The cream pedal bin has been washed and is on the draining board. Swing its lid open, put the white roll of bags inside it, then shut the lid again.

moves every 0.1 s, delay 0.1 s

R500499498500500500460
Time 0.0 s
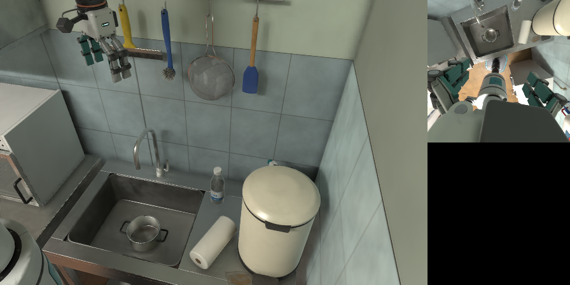C541 R430596430500600500572500431120e357524334

R504503495502501500460
R512509491504503501460
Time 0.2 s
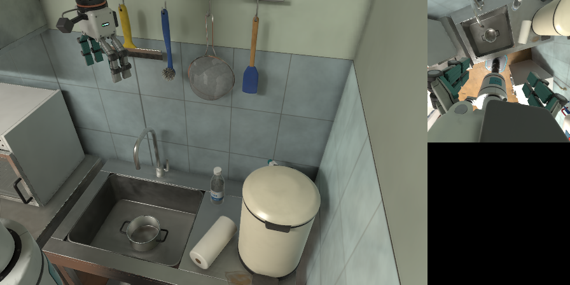C541 R430596430500600500572500431120e357524334

R521517485507505502500
R530524481509507503460
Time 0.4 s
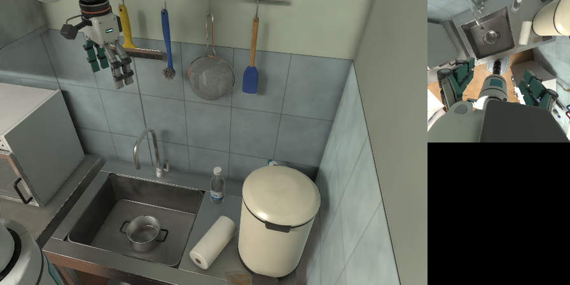C541 R434599428499600504570504429095e356524334

R534528478510508503460
R536529478511508503460
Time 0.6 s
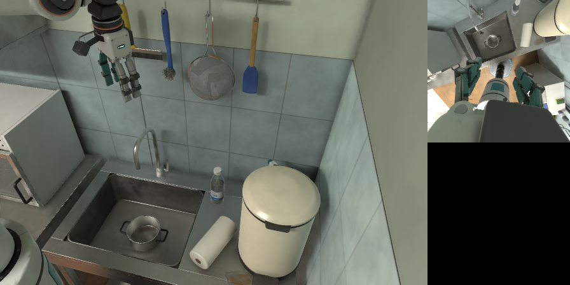C541 R441605424496599512565512425079e356524334

R536529477511508502460
R536529477511509502468
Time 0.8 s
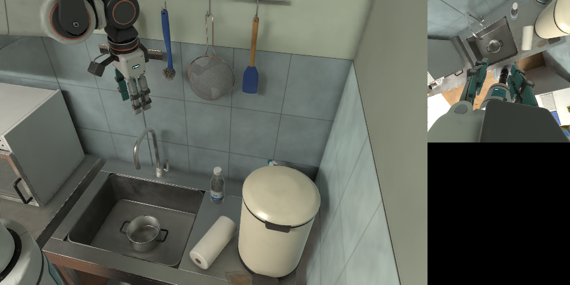C541 R449612419495598521560520423040e357523336

R535529478511509503500
R535530478511508503500
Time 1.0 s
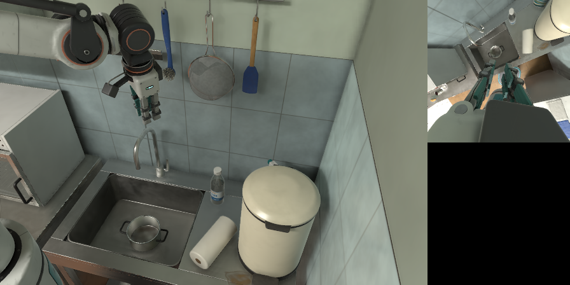C541 R457619415494595530554529421022e360523339

R536530478511508502500
R536529477511509502500
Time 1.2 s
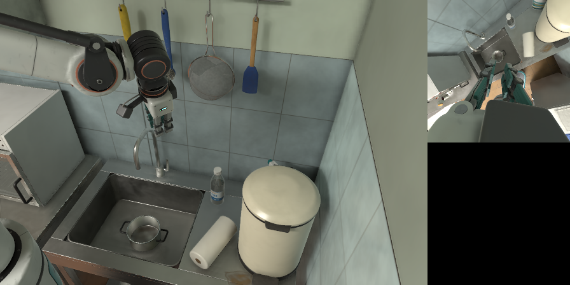C541 R466626410494592539549537421022e366523342

R535529477511509503500
R535529478510509503500
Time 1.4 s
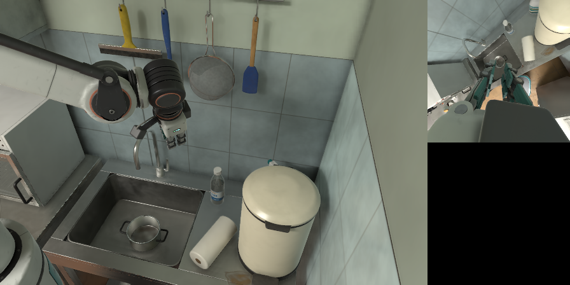C541 R474633405495588548542545421022e374524344

R536529478510508503500
R535530478511508503500
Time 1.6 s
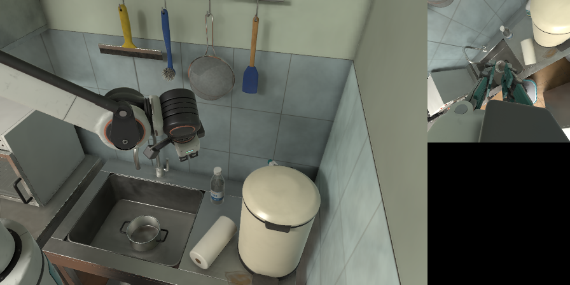C541 R482640401496583555535553423022e384526345

R535530478511509503500
R535529478510509503500
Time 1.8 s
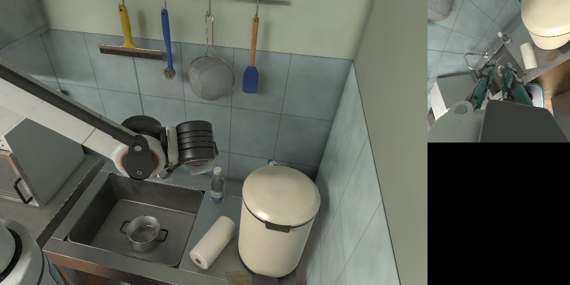C541 R490647396498578563529561426022e396529345

R535529478510508503500
R535529479511508503500
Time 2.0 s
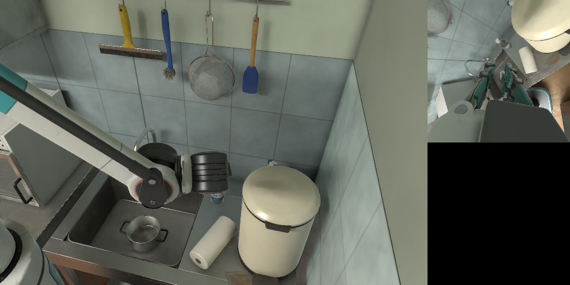C541 R499654391500572569523568430022e407534343

R535529479511509503500
R534529479510509503500
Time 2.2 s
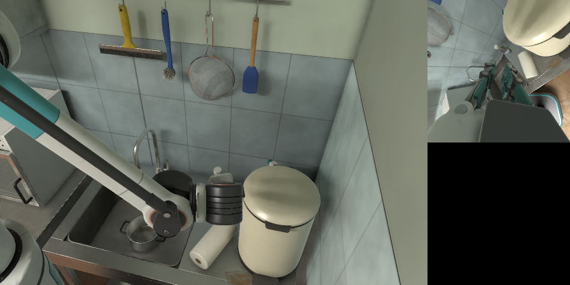C541 R507661386503565576516574435022e419541340

R534529479511509503500
R534529479511508503500
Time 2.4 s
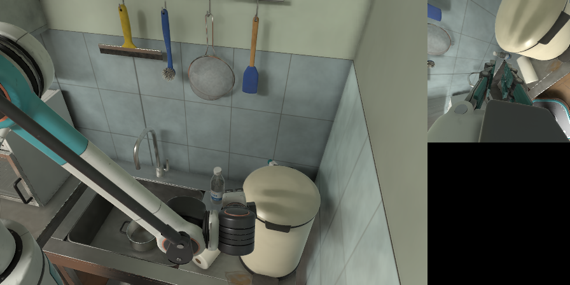C541 R515668382507559581510580441022e429549336

R535529478511508503500
R535529478511509503500
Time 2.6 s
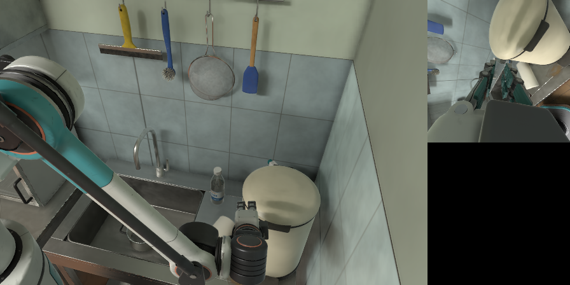C541 R523675377510551585504585448022e438558332

R533528479510509503500
R532526480510508503500
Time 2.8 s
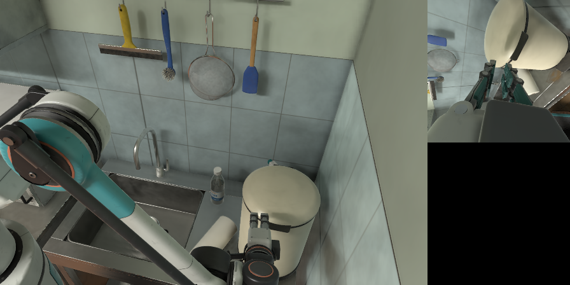C541 R532682372515544588499590456022e446568328

R526521484508506502500
R518515489506505501500
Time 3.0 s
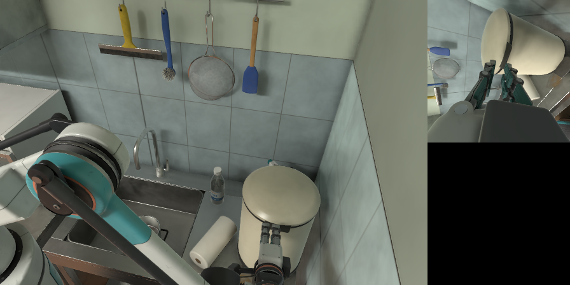C541 R539688368519538591494593463022e452579324

R509508494503503501500
hold
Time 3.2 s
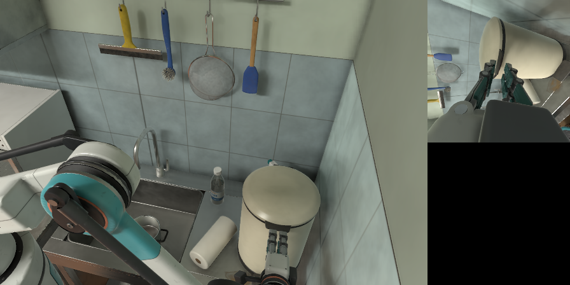C541 R543691366521534592492594467022e455585322

R499498500500501500500
R498498500
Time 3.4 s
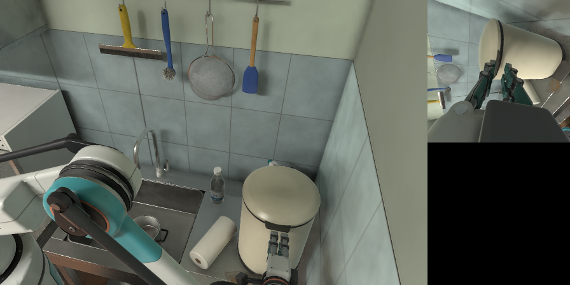C541 R543691365522534591492594467022e455587322

hold
R499500506
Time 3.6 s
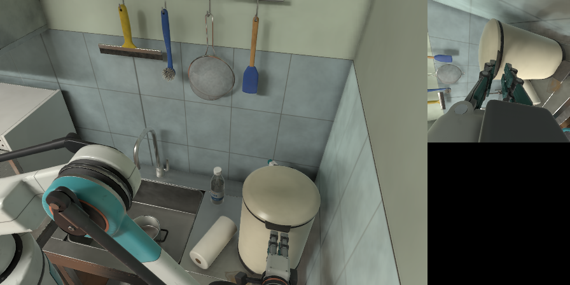C541 R543691365522534591492594467022e455587322

R500502516
R501504524
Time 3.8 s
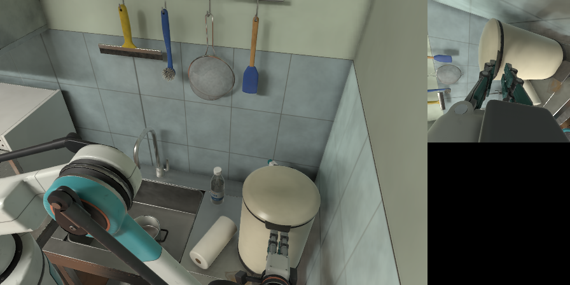C541 R543692367522534591492594467022e455587322

R502506526
R503501521
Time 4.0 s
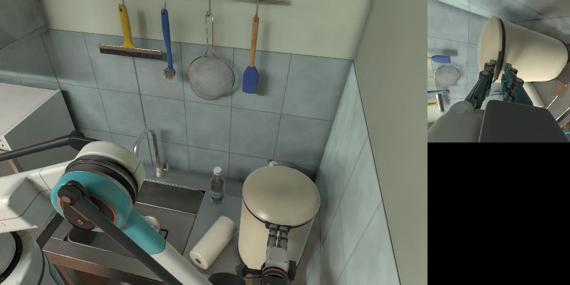C541 R544693373522534591491594467022e456588325

R501492514499500500500
R500481507497500500500
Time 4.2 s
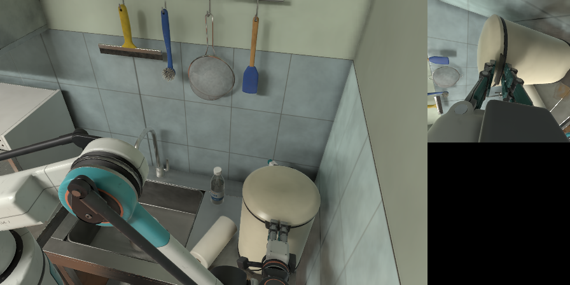C541 R545694378522534591491594467022e457589328

R499473505496500500500
R500463508494500501500
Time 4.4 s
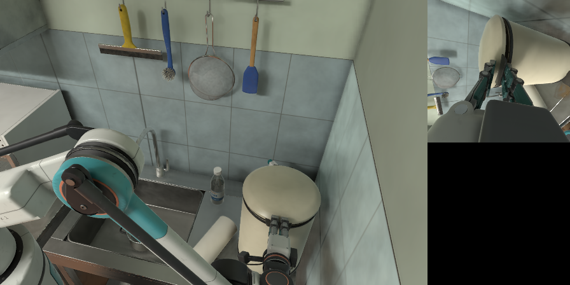C541 R545689378522537590491593464022e456585329

R501454511492500502500
R501449515491500502500
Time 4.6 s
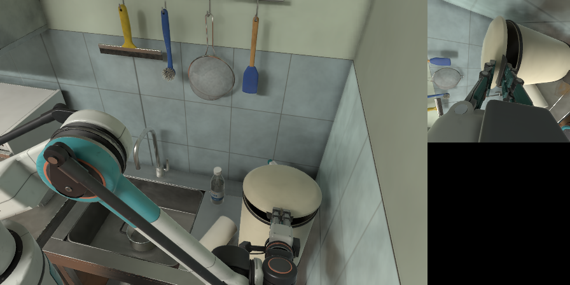C541 R546681380521542588490591459022e452578331

R502449519491501502500
R504451523491501502500
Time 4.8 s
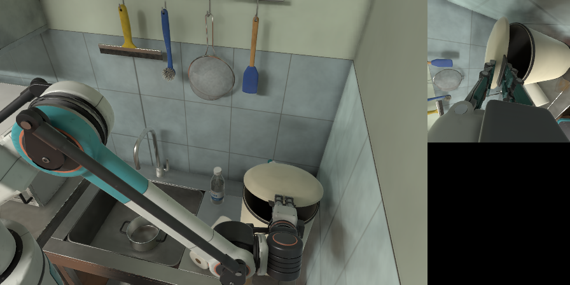C541 R546670384520549585489587452022e446568334

R505453527492500502509
R506455531492500502500
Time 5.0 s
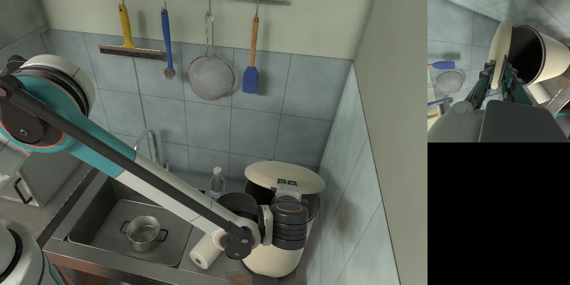C541 R548660389520555581487583446022e440560338

R507458534491500502500
R507462537491501502500
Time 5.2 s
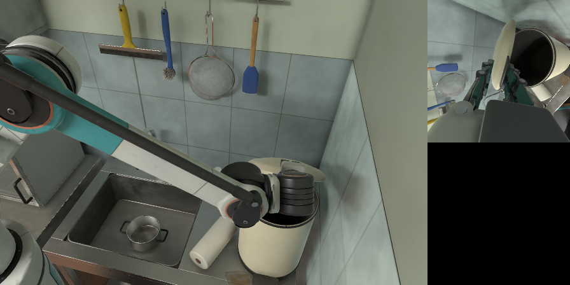C541 R550650396518561577486579440031e436555342

R508465540492501502509
R508468543492500502500
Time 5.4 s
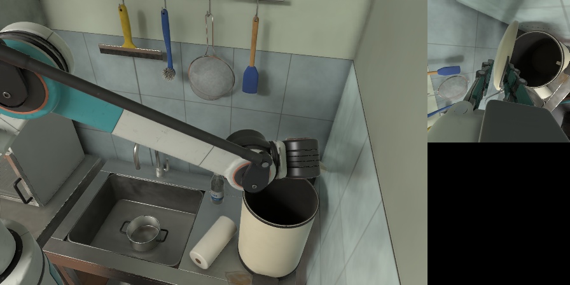C541 R552642404517567572484574435034e433552346

R509473546492500501500
R510478548492500501500
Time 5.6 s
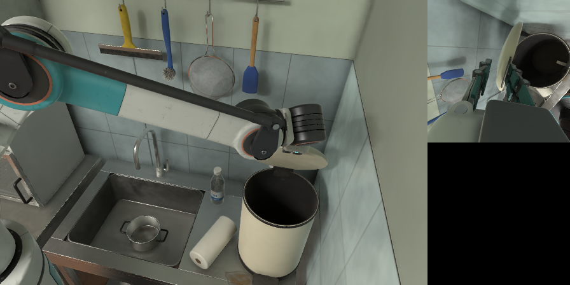C541 R554636414516572567483569430040e431552351

R511484549491500502500
R511490549492500502500
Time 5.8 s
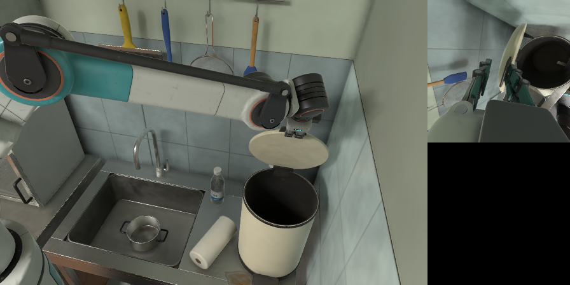C541 R556631424515577562482564425040e432553356

R510494548493501501500
R508497539496501501500
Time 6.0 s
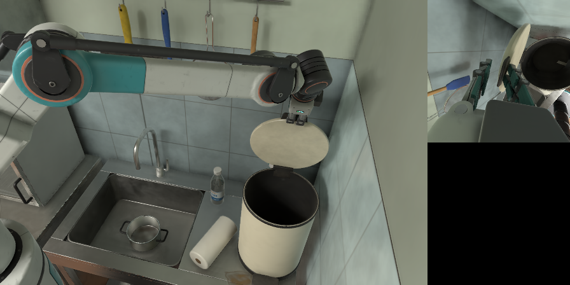C541 R559630435513582556481558421039e435558362

R505499528
R502500514
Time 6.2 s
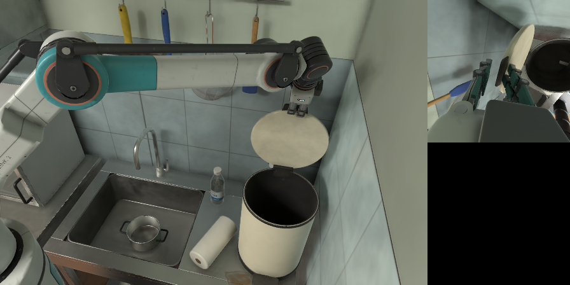C541 R561629444513583554480555419039e438563367

R500499504
hold
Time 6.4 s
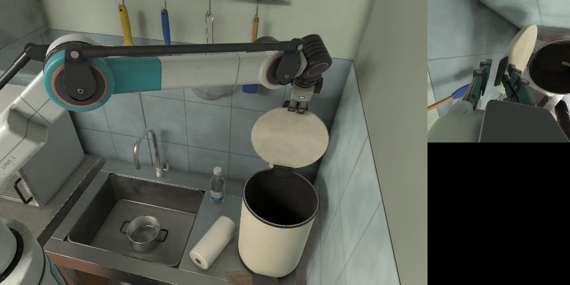C541 R562630446513583554480556419038e439565369

hold
hold
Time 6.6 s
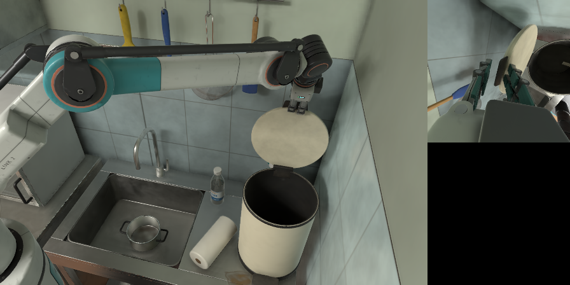C541 R562629446513583554480556420040e439565369

hold
R497498500
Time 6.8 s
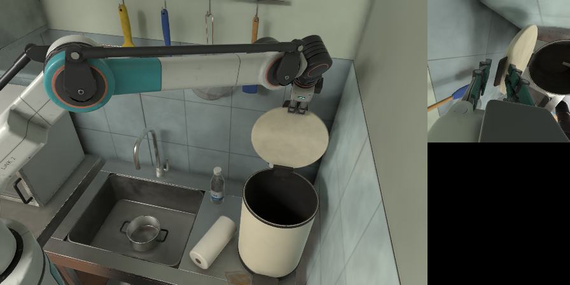C541 R562630446513583555480556420040e439565369

R496497500
hold
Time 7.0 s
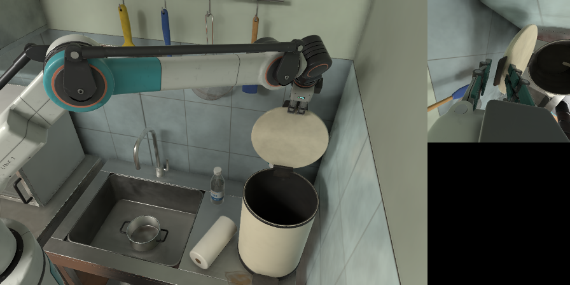C541 R562630446513583555480556420040e439565369

hold
R498498500
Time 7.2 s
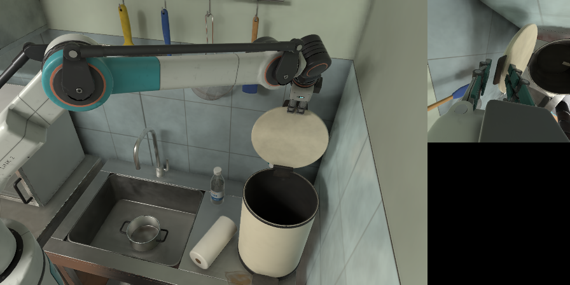C541 R561629446513583555480556420040e439565369

hold
hold
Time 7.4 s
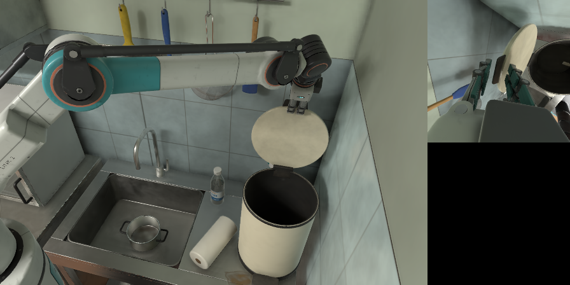C541 R561629446513583555480556420040e439565369

hold
R496489493
R493480487500500500540
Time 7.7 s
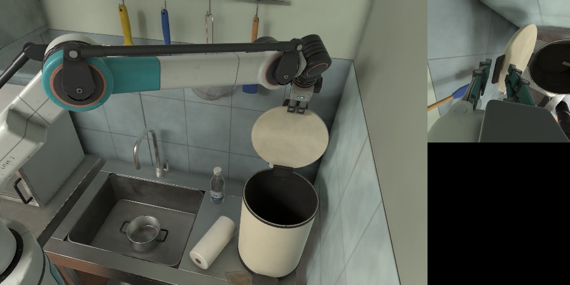C541 R561629446513583555480556420040e439565369

R486478481502504503540
R480483479505509505540
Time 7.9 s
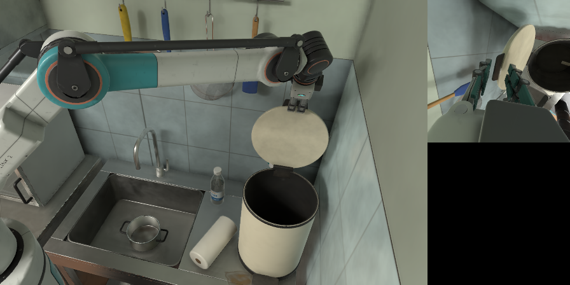C541 R560625443513583555480556420040e437562367

R476494482506512507540
R474503486507513509540
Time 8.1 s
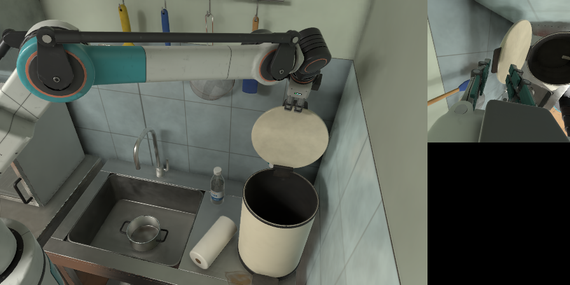C541 R556622438514581557472558423053e433556364

R475507488507514509539
R475508488507514509500
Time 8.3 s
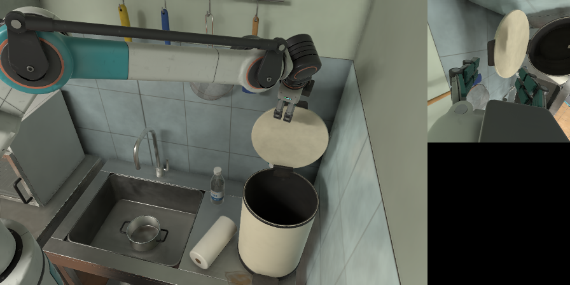C541 R551623435514579560461560430094e428550361

R473507487507514510500
R473506487507514510500
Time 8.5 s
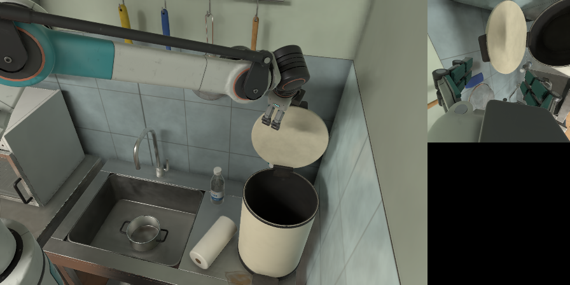C541 R546625433516576562449561439117e423546358

R473507487507514509500
R474507487507514509500
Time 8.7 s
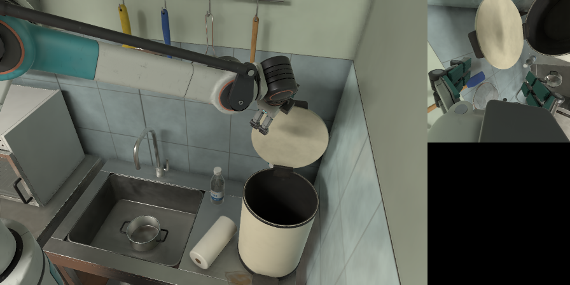C541 R540627430517574565438559449116e419542356

R474507487507514509500
R474507488507514509500
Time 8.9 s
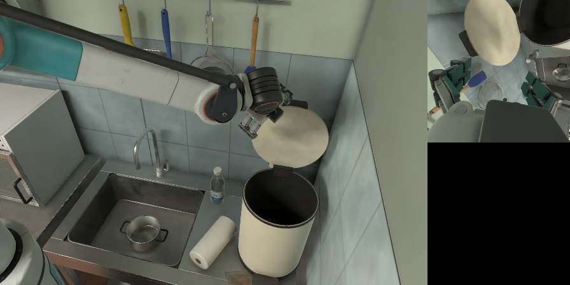C541 R535629427520571567429558460116e414539354

R474507487507514509500
R474507487507514509500
